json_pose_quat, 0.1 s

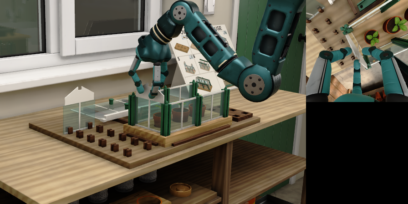R 442 -112 1064, 10 -13 -99, -99 2 -11, 31, tips 0 -24 153, 20 12 152, -21 12 152. Base. Camera 156 1197 1380, 20 -95 -25, -98 -21 3
{"arm": {"position": [0.442, -0.112, 1.064], "rotation": [0.007, 0.696, -0.714, 0.082], "gripper": 0.031, "thumb": [0.000, -0.024, 0.153], "index": [0.020, 0.012, 0.152], "middle": [-0.021, 0.012, 0.152]}, "base": [0.000, 0.000, 0.000]}

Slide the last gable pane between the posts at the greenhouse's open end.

{"arm": {"position": [0.441, -0.112, 1.069], "gripper": 0.029, "thumb": [0.000, -0.023, 0.153], "index": [0.019, 0.012, 0.152], "middle": [-0.020, 0.011, 0.153]}}
